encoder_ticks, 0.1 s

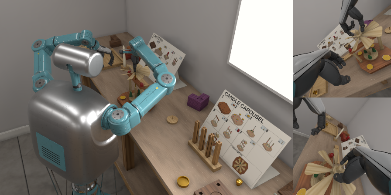R joints 108 17 -71 86 -102 84 -140, 535 -1 275, -5 1 -100, 87 49 -4, 22, tips 15 21 124, 15 72 126, 6 44 73. L joints 122 51 -85 116 87 -79 47, 476 171 273, 0 0 -100, -94 34 0, 34, tips 15 -22 124, 24 -71 125, 6 -71 125. Torso joints 301. Base. Camera -625 -818 1084, 68 43 -59, 54 -84 0
3278,2243,1236,3025,886,3009,456,22,15,21,124,15,72,126,6,44,73,3434,2632,1076,3363,3041,1151,2587,34,15,-22,124,24,-71,125,6,-71,125,301,0,0,2048

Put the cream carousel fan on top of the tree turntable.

3294,2236,1244,3007,897,3020,447,21,15,21,124,15,72,126,6,44,73,3434,2632,1077,3364,3041,1151,2587,34,15,-22,124,24,-71,125,6,-72,125,301,0,0,2048
